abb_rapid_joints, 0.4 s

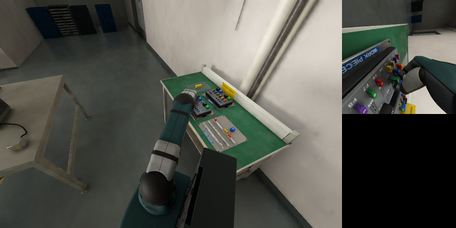R joints 87 69 60 -5 -57, 88 -802 877, -48 -50 -73, 71 -70 1, 0, tips 15 39 123, 16 56 125, 7 45 63. Torso joints 666. Base. Head -68 46. Camera -30 99 1618, 26 -64 -72, -93 -38 0
MoveAbsJ [86.6,69.4,60.0,-4.5,-56.9], vmax, fine, tool0;
g_MoveTo 0.0;
Set_thumb [15.0,38.6,123.1];
Set_index [16.0,56.2,125.2];
Set_middle [6.9,45.3,62.7];
Set_torso [665.5];
Set_base [0.0,0.0,0.0];
Set_head [-67.9,46.1];

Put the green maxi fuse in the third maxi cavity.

MoveAbsJ [86.7,70.9,59.0,-4.8,-57.0], vmax, fine, tool0;
Set_thumb [21.0,70.9,105.7];
Set_index [23.1,22.1,105.2];
Set_middle [6.8,45.3,63.4];
Set_head [-67.7,46.0];
